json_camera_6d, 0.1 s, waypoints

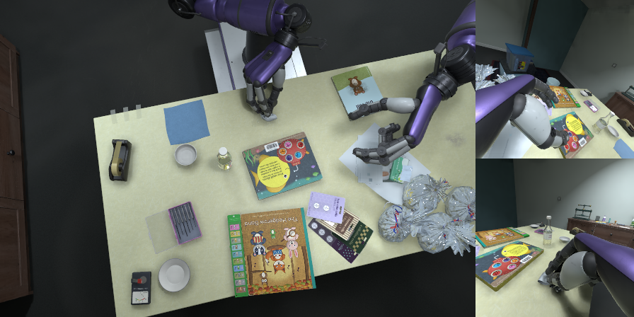R 112 -190 1207, 6 75 66, -86 37 -35, 0, tips 26 70 218, 41 86 219, 10 90 221, -18 75 98, -39 73 89. L 384 -79 985, -85 17 50, -4 -97 24, 95, tips 27 -22 217, 41 -143 220, 11 -143 219, -17 -70 115, -37 -68 104. Camera 1157, 0 -25 -97
{"right": {"position": [0.112, -0.190, 1.207], "rotation": [0.506, 0.543, -0.670, -0.861, 0.372, -0.348], "gripper": 0.000, "thumb": [0.026, 0.070, 0.218], "index": [0.041, 0.086, 0.219], "middle": [0.010, 0.090, 0.221], "ring": [-0.018, 0.075, 0.098], "little": [-0.039, 0.073, 0.089]}, "left": {"position": [0.384, -0.079, 0.985], "rotation": [-0.529, -0.186, -0.828, -0.043, -0.969, 0.245], "gripper": 0.095, "thumb": [0.027, -0.022, 0.217], "index": [0.041, -0.143, 0.220], "middle": [0.011, -0.143, 0.219], "ring": [-0.017, -0.070, 0.115], "little": [-0.037, -0.068, 0.104]}}

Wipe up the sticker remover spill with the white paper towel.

{"right": {"position": [0.096, -0.196, 1.208], "rotation": [0.506, 0.549, -0.665, -0.860, 0.376, -0.344], "gripper": 0.000, "thumb": [0.028, 0.089, 0.212], "index": [0.039, 0.079, 0.216], "middle": [0.010, 0.079, 0.216], "ring": [-0.018, 0.075, 0.097], "little": [-0.038, 0.074, 0.089]}, "left": {"position": [0.384, -0.079, 0.985], "rotation": [-0.530, -0.180, -0.828, -0.052, -0.968, 0.244], "gripper": 0.095, "thumb": [0.027, -0.022, 0.217], "index": [0.041, -0.143, 0.220], "middle": [0.011, -0.143, 0.219], "ring": [-0.017, -0.070, 0.115], "little": [-0.037, -0.068, 0.104]}}
